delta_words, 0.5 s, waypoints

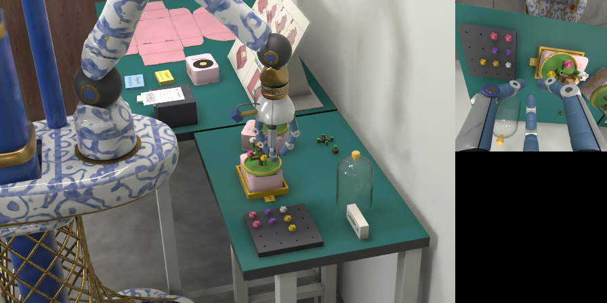R 58 915 1469, -1 100 1, 18 -1 98, 22, tips 0 -19 147, 16 10 147, -17 10 147. Base. Camera 1053, -3 53 85, 100 5 0

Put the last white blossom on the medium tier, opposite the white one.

R right 13 down 75 near 66 cw 18 tipright 1t500500500i500500500m500499500
